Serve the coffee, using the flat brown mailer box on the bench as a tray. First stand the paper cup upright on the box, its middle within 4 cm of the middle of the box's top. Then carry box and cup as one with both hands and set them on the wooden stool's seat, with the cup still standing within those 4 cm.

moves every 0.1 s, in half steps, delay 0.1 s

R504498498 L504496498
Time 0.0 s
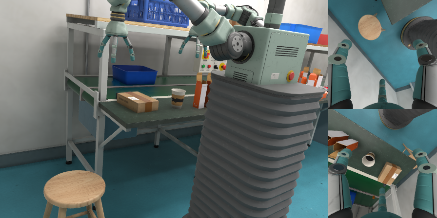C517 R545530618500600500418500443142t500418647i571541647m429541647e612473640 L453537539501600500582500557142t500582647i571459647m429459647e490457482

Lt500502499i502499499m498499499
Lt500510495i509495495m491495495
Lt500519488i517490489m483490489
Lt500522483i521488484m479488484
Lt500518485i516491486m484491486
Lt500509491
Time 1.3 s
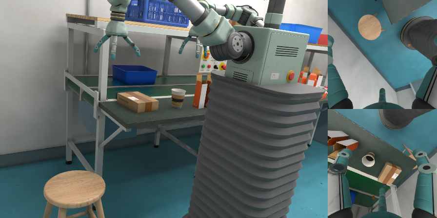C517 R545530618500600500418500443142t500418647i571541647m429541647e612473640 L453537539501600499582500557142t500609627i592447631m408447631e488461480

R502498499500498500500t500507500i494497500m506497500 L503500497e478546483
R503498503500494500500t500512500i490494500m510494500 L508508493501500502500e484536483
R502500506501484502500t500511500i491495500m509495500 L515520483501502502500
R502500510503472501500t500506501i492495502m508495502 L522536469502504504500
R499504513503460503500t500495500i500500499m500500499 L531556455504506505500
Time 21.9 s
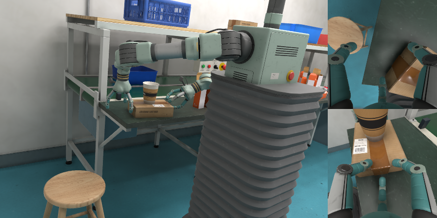C517 R522602620419556482508541591053t500465647i530517647m470517646e633542649 L456608592500599513513487598126t500571647i562464647m438464646e473529518

hold
L504498498
hold
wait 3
R501498497
hold
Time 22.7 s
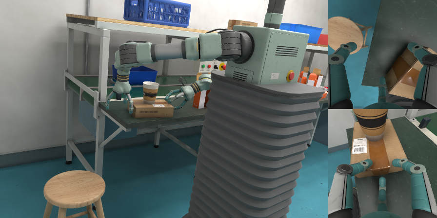C517 R521603620419556482508541591053t500465647i530517647m470518646e632543649 L456608592500599513513487598126t500571647i562464647m438464646e473530518

hold
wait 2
Re501508497
Re508522493
Re514536488
Re515542483
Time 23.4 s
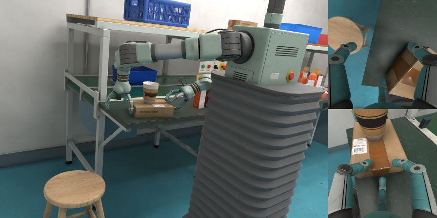C517 R521603620419556482509541591053t500465647i530517647m470518646e632545648 L456608592500599513513487598126t500571647i562464647m438464646e473530518

Re516548481
Re514550477
Re515554472
hold
hold
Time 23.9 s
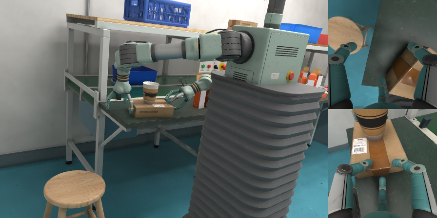C517 R521603620419556482508541591053t500465647i530517647m470518646e636555644 L456608592500599513513487598126t500571647i562464647m438464646e473530518

hold
hold
hold
R493496494 L512496504
R483496490 L523494508
R477496486 L531494511
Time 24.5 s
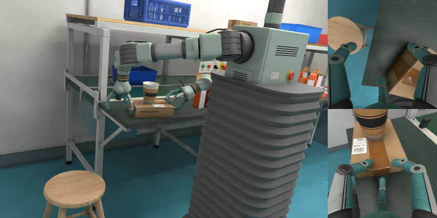C517 R521603620419556482508541591053t500465647i530517647m470518646e637557642 L456608592500599513513487598126t500571647i562464647m438464646e473530518

R478496487 L528496510
R486496493 L520496507
R491494493 Lm499502500
R493494492m502498501 L515494505m498503500
R493490492 L514490503499502498500m497504500
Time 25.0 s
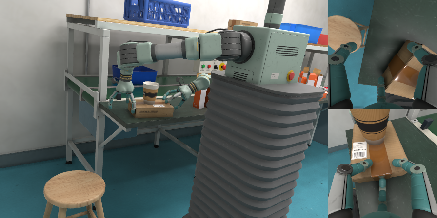C517 R517602619420557482509541591055t500465647i530517647m467519646e633557641 L459608593499599513512487598125t500570647i562464647m441462646e473529519

R494480491 L513482501t500502500m496504500
R494472490m505496501 L513474501
R494466490 L511470500t500502500m495505500
R494464490m510492499 L510468498m495505500
R496466491m513490498 L508474499m495505500
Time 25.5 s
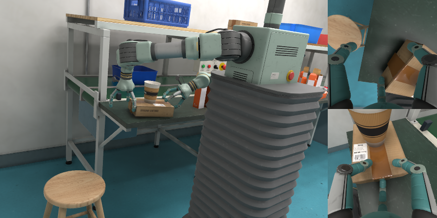C517 R517599618420558482509541591060t500465647i530517647m461524649e632556642 L459604593500599513512487598125t500570647i562464647m440463647e472527518

R497474493m515488497 L509482501m495505500
Rm516487496 L510490503t500502499
Rm517486495
Rm518486495 Lm496505499
Rm519486494
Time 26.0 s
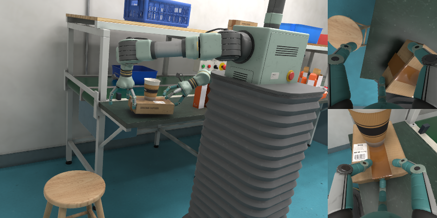C517 R517596618420558483510541591059t500465647i530517647m463522648e632555643 L459602592500599513512487598126t500571647i562464647m439464647e472526517

Rm519485494 Lm495505499
Rm519485494
hold
Rm518486494 Lm494505499
Lt500502500
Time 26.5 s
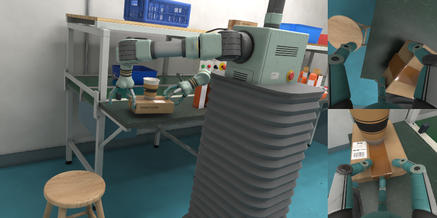C517 R517596618420558483510541591055t500465647i530517647m468519646e633555643 L459602592500599513512487598126t500571646i562464647m439464647e472526517

R491490489m517486495 L513494501m494506499
R490488485499498507500m516486495 L512494497
R488488475497496508500 L510494487500500500500
R483486464497494510500 L507492475500498500500
R478484451497492510500 L502490458
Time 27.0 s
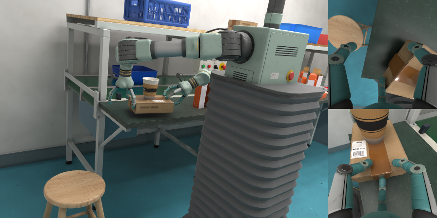C517 R517596617420558482509541591053t500465647i530517647m470517646e632555643 L458601591500599513512487598126t500571647i562464647m439464647e472526516

R473482438498490512500 L499488444502496499500
R467478425496488512500 L495488429501496497500m493506498
R465478413494486513500m515488496 L490486416501494497500
R461476404495484515500 L488484406499494498500m493507498
R459476398495482515500 L485484400500492500500t500503499
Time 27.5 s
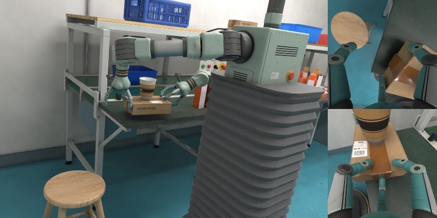C517 R512594604420554475500542591053t500465647i530517647m470517646e626558639 L454599575499599513508487599125t500570647i562464647m440464646e471523499

R458476396495482515500 L486484398500492500500m492507499
R458474396493482516500m515489496 L486484398500492500500
R458474396493484516500 L485484398499492498500
R458474396493484514500 L485484398499492498500t500504499m492507499
R457474394493484514500 L483484399499492498500m491507499
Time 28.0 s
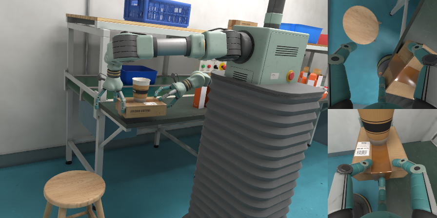C517 R505591586420548465487544589053t500465647i530517647m470517646e618561634 L448597554498599513503487599125t500570647i562464647m439464646e473520483

R459474394493484514500 L483482401500494500500
R459476394494486513500 L483482401502494499500
R459476394494488511500m515490496 L483482401502494499500
R458476392494488511500 L483484401500494500500
R458476392494488511500m515491497 L482484402500494500500
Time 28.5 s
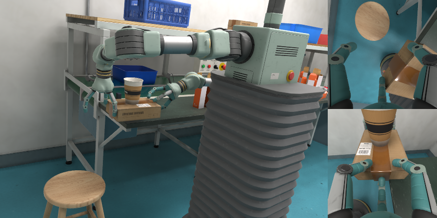C517 R497588564422543455475545586053t500465647i530517647m470516646e604564623 L441593529498599513498487599126t500571647i562464647m439464647e480514463

R461474393494488511500 L483484405500494500500
R462474397494490511500m515492497 L484484407499494498500m492508498
R465474402494490511500 L487486415
R466478412494492511500 L489488425499496498500t500504500
R472480425494492511500m513491497 L493488440500496500500
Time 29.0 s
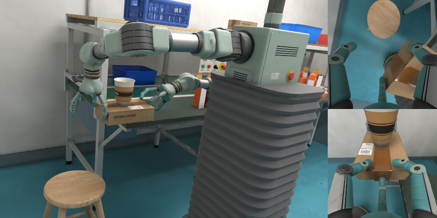C517 R490585545424539448468546583053t500465647i530517647m471517646e594565611 L435591507497599512495487599126t500570647i562464647m438465647e485509453

R476482436 L497490456
R482482449495494509500 L503492471t500505499
R487484462m513492497 L507494484
R491486473m512492497 L509496496
L512498504501500497500
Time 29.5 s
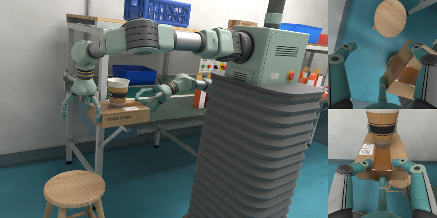C517 R486584536425537445464547581052t500465647i530517647m471517646e590564606 L432589497497599512493487599126t500571647i562464647m438465646e488508449

Lt500505498
Lm492506499
Rm510493498 L513498510
hold
L513500512m493506499
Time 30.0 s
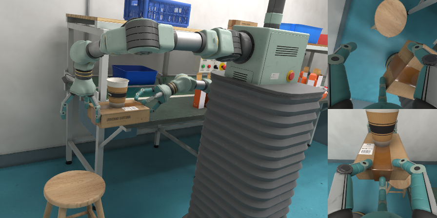C517 R486584535425537445464547581052t500465647i530517647m472517646e590565606 L432589497497599513493487599126t500571647i562464647m438465647e488508449

R496494484m509493499e489502489 L513504512t500505499e495514504
R496502484e489510489 L513512512e497522503
R496512484m508494499e489520489 L513520512e497530503
R494520485e489530489 L513528510m493506498e496536506
R495526487e489538489 L513536510e496542506
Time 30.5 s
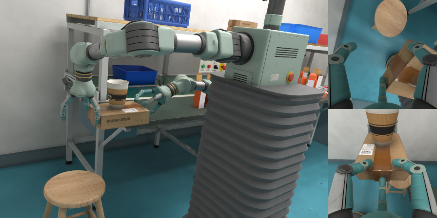C517 R486586535425537445464547581054t500465647i530517647m470518647e589566606 L432591497497599513493487599126t500571646i562464647m438465647e488510449

R495534487m511492498e491546489 L513544510e496550506
R497540486e493550488 L513552510m493505498e496554506
R497548486e495552487 L513558510e495554509
R497548486m513491498e493552488 L511556511e495552509
R497546486m513491497e493552488 L513554510t500504499e494554507
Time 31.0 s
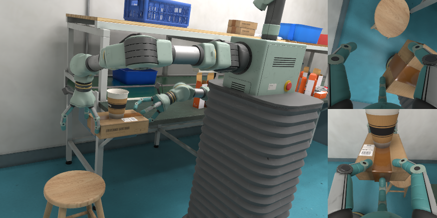C517 R486596535425537445464547581055t500465647i530517647m468519647e589576606 L432602497497599513493487599126t500571646i562464647m439466647e488520449

R497540486e491550489 L513550510m492504499e496554506
R497536486m514490497e491550489 L513548510e496554506
R497536486m514490497e492550490 L513546510e496554506
R495538487e492552490 L511548511e496556506
R495544487m515490497e491554489 L513552510m493504498e496558506
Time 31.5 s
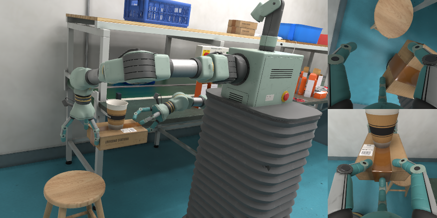C517 R486608535425537445464547581055t500465647i530517647m468518647e590587606 L432614497497599513493487599126t500571646i562464647m438465647e488531450

R495542487e491554489 L513552510e496558506
R497542486m515490496e494554490 L513552510e497558503
R497540486m515490496e494552490 L513552510e496556506
R497540486m515490496e493550488 L513550510e496554506
R497538486e493548488 L513548510e496552506
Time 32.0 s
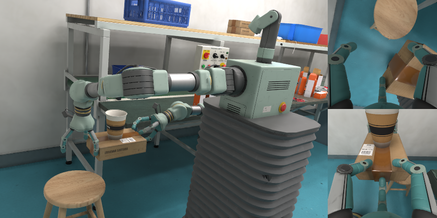C517 R486620535425537445464547581054t500465647i530517647m469517646e590599606 L432625497497599513493487599126t500571646i562464647m439465647e488543450

R495534487m514491497e491546489 L511542511e496550506
R495534487e492546490 L511544511e498550505
R495534487e492548490 L513544510e498552505
R497540486m512492499e491550489 L513550510e496554506
R497540486m511493499e491550489 L513550510e496554506
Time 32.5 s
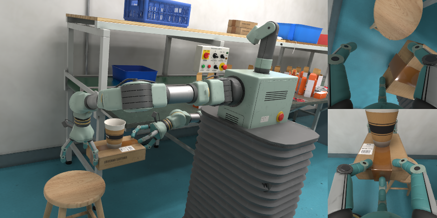C517 R486631535425537445464547581052t500465647i530517647m472516645e590612606 L432637497497599513493487599126t500571647i562464647m439465647e488556450

R496540484e491550489 L513550510m492504499e496552506
R495538487m511493498e491550489 L513546512e497554503
R495540487e491550489 L513548512e496554506
R495538487m511493498e491550489 L513548512e496554506
R494538485e491550489 L511548511e496554506
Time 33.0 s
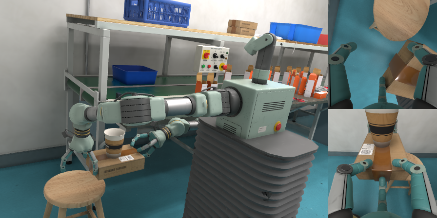C517 R486642535425537445464547581053t500465647i530517647m471517647e590621606 L432647497497599513492487599126t500571647i562464647m438464647e488565450

R494538485e491552489 L511550511t500505499e496554506
R494540485m510493498e491552489 L511550511m493505498e497556503
R495540487e493554488 L513552510t500506499e497556503
R495540487m510493498e493552488 L513550510e497556503
R497538486e493550488 L513548510e497552503
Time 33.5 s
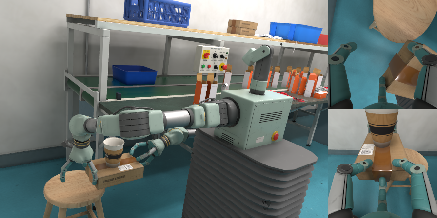C517 R486653535425537445464547581053t500465647i530517647m470517647e589632606 L432658497497599513492487599126t500571647i562464647m439465647e487576450

R495538487e492548490 L513546510e498550505
R495538487e492550490 L513546510e497552503
R495540487e492552490 L513550510t500505499e497554503
R495540487e492552490 L511550511e497556503
R494540485e493552488 L511552511e496556506
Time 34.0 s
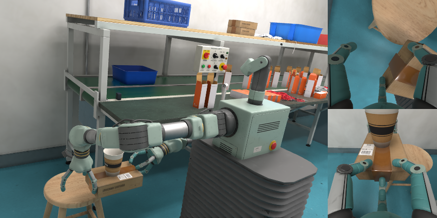C517 R486664535425537445464547581054t500465647i530517647m469517647e589643606 L432669497497599513492487599126t500571647i562464647m439465647e488587450

R494538485e493550488 L511548511m491504498e498554505
R497534486e494548490 L513544510e497550503
R497528486e493544492 L513536510e499548503
R495520487e491540493 L513530510e498544501
R495512487e490530491 L511522511e499534503
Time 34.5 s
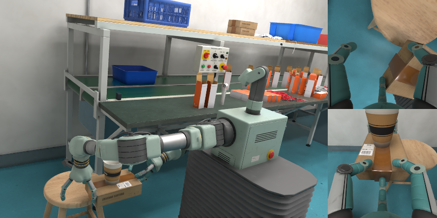C517 R486675535425537445464547581054t500465647i530517647m469518647e589656606 L432681497497599513493487599126t500571647i562464647m439465647e488600449

R495502487e492520490 L511514511t500506499e497522503
R495494487e494508490
Rm512492497e493502488
hold
Lt500506498
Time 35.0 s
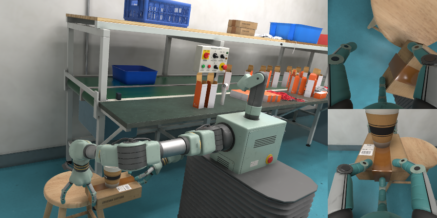C517 R486678535425537445464547581054t500465647i530517647m469518647e589658606 L432683497497599513493487599126t500571647i562464647m439465647e488602449

hold
hold
R490490491 L507500517
R484490498498502505500 L499500524m491504498
R476492510498504505500 L488502539500504500500
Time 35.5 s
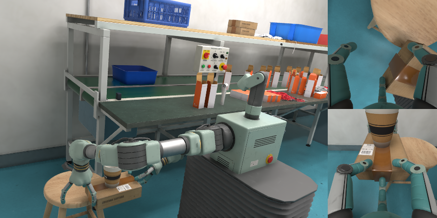C517 R486678536425537445464547581053t500465647i530517647m470518646e589658606 L432683497497599513493487599126t500571647i562464647m439465647e487603450

R468494522498508505500 L479504554500506500500
R460496534497510503500 L468506569500506500500
R452498541499514503500 L461506579502508499500
R448498547499514503500m511493499 L457506585502508499500
R446498548500516504500 L454506588500508500500
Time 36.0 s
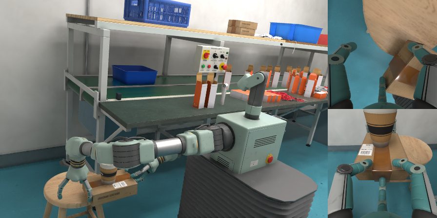C517 R479679544421539452471546584053t500465647i530517647m470517646e587655606 L424685508498599513497487599126t500571647i562464647m439465647e480608463

R445496550500516504500 L454506588500508500500
R444496549499516503500 L454508588500508500500
R446496548499516503500m514492497 L457508585500508500500
R451500544497516503500 L461510580500508500500
R458502534498512505500 L470510569
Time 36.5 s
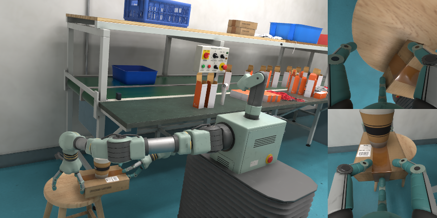C517 R468681557417541462482546587055t500465647i530517647m467519648e583651604 L412687524498599512502488599126t500571647i562464647m438465647e472614485

R466504522498510505500m515491496 L481514553502506499500
R476504510 L492514538
R486504497 L502514525
R492500490m515490496 L509510518m492502498
R495496487m515490496 L510506513500502500500
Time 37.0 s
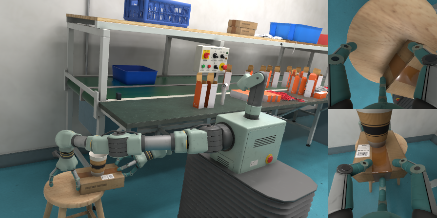C517 R464685563416542467488546588054t500465647i530517647m469519647e581650602 L406690531499599513504487599126t500571647i562464647m438465647e471617497

R495492487m515490496 L506504509499502503500
L498502505496502506500
R498490490 L488496496494502511500
R506490493 L482486488492502516500m494501499
R522490502m508493498 L487460477493500516500t500503499m496501499
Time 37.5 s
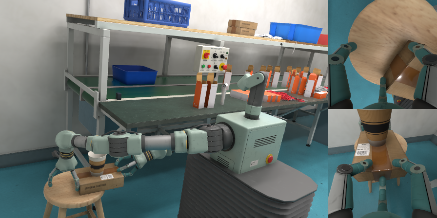C517 R463685563415541466487546588049t500465647i530517647m476515645e581651602 L404691531495599511505489599130t500574646i562464647m434466646e471617497

R541490516m503496499 L497432467494500513500
R562490531m494504502 L520420459499502509500t500496501m504499501
R576486538501498502500m489507503 L547430457500506506500m506498501
R586486543500496500500m490507503 L576454454505510507500t500496501m506498501
R587484544 L599476451506512509500
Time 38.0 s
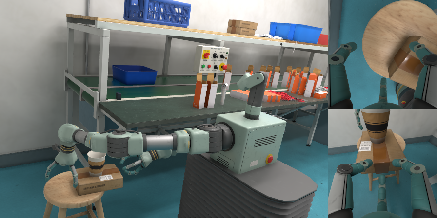C517 R472683567415539466486546588048t500465647i530517647m477513645e589656609 L406679524488599509507492599129t500573646i562464647m435465646e472610483

R591484547500496500500m497502501 L615490449508514510500
R592484547500496500500m498501500 L626498449508516510500
R596484550502496499500 L631500460510518509500
R596484550501496497500 L631502477511520511500e565476405
R591484547 L628502506511520511500e550486432
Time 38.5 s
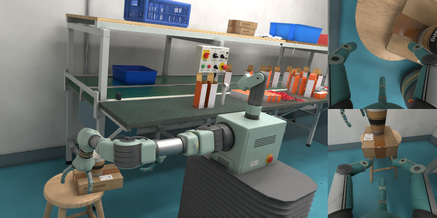C517 R491681577416540464484546587053t500465647i530517647m470517647e607658624 L429677514481597515518489598126t500571646i562464647m438464646e485604453

R582486542499496498500 L624504534509518511500e534496456
R562486531 L621502559509518511500
R541492522 L618504568509518511500
R523496510 L614504574511520511500
L606504580511520511500
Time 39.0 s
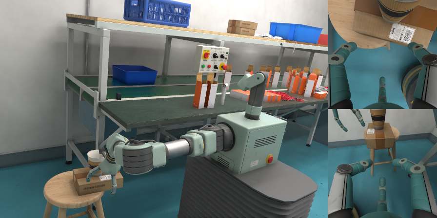C517 R507678585417541462483546587054t500465647i530517647m470517647e621656634 L455678521475594524533485593126t500571646i562464647m438464646e492602444

L590502593511520511500
L569500606510520513500
L551496615510520513500
L538494620510520513500
L524496618510518513500
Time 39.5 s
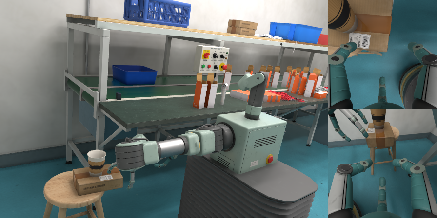C517 R508678586417541462483546587054t500465647i530517647m470517647e622656635 L473679544471589536549482585126t500571646i562464647m438464646e482607459

L509502608509516511500
L487508590508514510500
R502496499 L467512572507512508500e479512560
L462512550505508507500e486506540
L469508534504506505500
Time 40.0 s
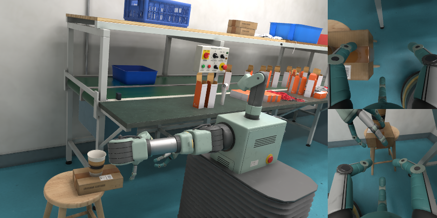C517 R508678586417541462483546587054t500465647i530517647m470517647e622656635 L473680564469584544559481578126t500571646i562464647m438464646e476612473

L483504518
hold
hold
hold
L497498499
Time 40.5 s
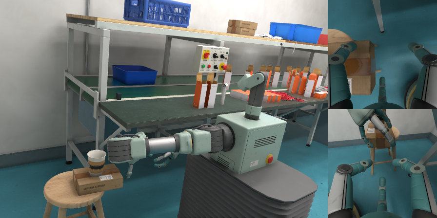C517 R508678586417541462483546587054t500465647i530517647m470517647e622656635 L469682569469583546561481576126t500571646i562464647m438464646e475612476

L492498497
L485498495
L479498496
L476496495
L476496495
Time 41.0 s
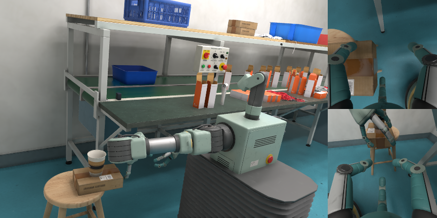C517 R508678586417541462483546587054t500465647i530517647m470517647e622656635 L466682568469583546561481576126t500571646i562464647m438464646e475612475

L474496495
L470496495
L461496494
L456496492
L454496493m502499500
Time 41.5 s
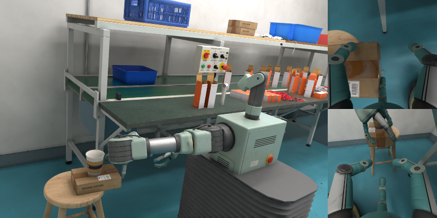C517 R508678586417541462483546587054t500465647i530517647m470517647e622656635 L460682567469583546561481577127t500571646i562464647m437465646e475611473

L453496491
L454496493m502499501
L453496491
L454498493m502499501
L454498493
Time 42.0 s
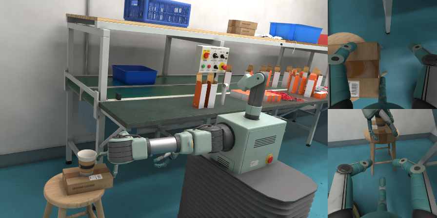C517 R508678586417541462483546587054t500465647i530517647m470517647e622656635 L450682566469583546561480577126t500571647i562464647m438465647e476610472

L456498492m502498500
L460496492m502498500
L469496493
L479496496
L497496499
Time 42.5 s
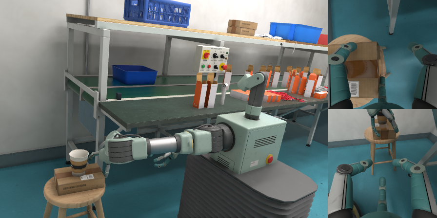C517 R508678586417541462483546587054t500465647i530517647m470517647e622656635 L440682564469583546561480577126t500571647i562464647m439464647e476610472

L516496502
L541496501
L561494495m499501500
L578490484
L586486474
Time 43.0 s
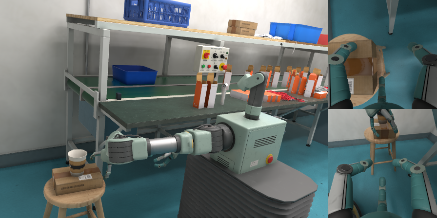C517 R508678586417541462483546587054t500465647i530517647m470517647e622656635 L446682563468583546561481577126t500571647i562464647m439464647e476610470

L590484468
L587484465
L570488471
L550490480
L526494489
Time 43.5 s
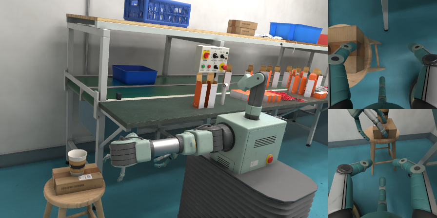C517 R509678586417541462483546587054t500465647i530517647m470517647e622656635 L462679558468583546561481577126t500571647i562464647m439464647e479609463

hold
L504498498
hold
hold
R507496501t500496500i503502500m497502500 L510494498t500505500i504498500m496498500
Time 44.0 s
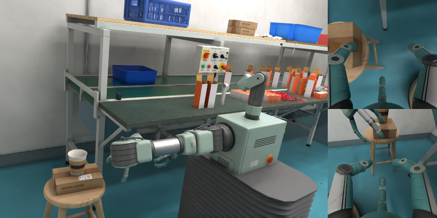C517 R508678586417541462483546587054t500465647i530517647m470517647e622656635 L465679556468583546561481577126t500571647i562464647m439464647e480608462

R516498507t500488500i510506500m490506500 L523492497t500510500i509495500m490495500
R531498513t500483500i515509500m485509500 L543488495t500510500
R544498517 L560484493
R551496520 L570482491
R550496521 L569480489
